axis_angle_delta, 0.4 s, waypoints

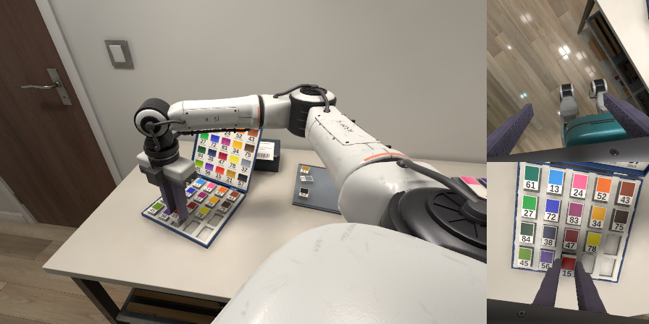R 485 -296 48, 0 0 -100, -99 -13 0, 25. L 288 100 318, 0 0 -100, 0 -100 0, 128. Base. Head -55 35. Camera 120 -72 477, 47 -67 -57, -82 -57 0

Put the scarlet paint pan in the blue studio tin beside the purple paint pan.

right position: 0.0 0.0 -1.9; gripper: 1.9
left position: 0.0 0.0 0.0
head: 0.1 0.0
